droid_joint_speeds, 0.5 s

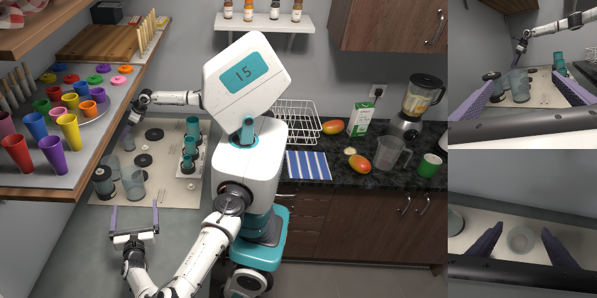R joints 84 30 -85 41 -91 53 -7, 764 -296 115, 54 16 -83, 29 -96 0, 86. L joints 90 83 -129 118 -145 -39 -152, 423 172 188, 47 -88 0, -88 -47 0, 128. Torso joints 397. Base. Camera -104 815 1105, 22 -74 -64, -96 -29 1

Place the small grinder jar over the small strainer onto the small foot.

[-0.05, -0.05, 0.02, -0.12, 0.04, -0.02, -0.13, 0.33, 0.00, 0.00, 0.00, 0.00, 0.00, 0.00, 0.00, 0.00, 0.000, 0.000, 0.000, 0.000]
